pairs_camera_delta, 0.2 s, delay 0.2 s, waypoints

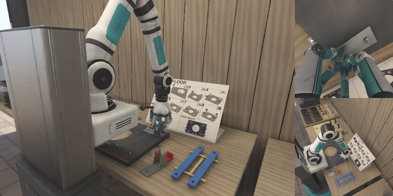R 63 154 944, -4 96 29, 59 -21 78, 27, tips 0 -29 146, 4 0 135, 7 16 143, -8 16 143, -6 0 136. Base. Camera 464, 1 -96 -28

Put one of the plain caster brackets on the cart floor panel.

position x=-1 y=-17 z=-4 rotation rx=+0.1 ry=+0.0 rz=+0.1 grip=+3 thumb thumb_x=+0 thumb_y=-2 thumb_z=+0 index index_x=+1 index_y=+0 index_z=+0 middle middle_x=+1 middle_y=+1 middle_z=+0 ring ring_x=-1 ring_y=+1 ring_z=+0 little little_x=-1 little_y=+0 little_z=+0 | base forward=+0 left=+0 turn_left=+0.0
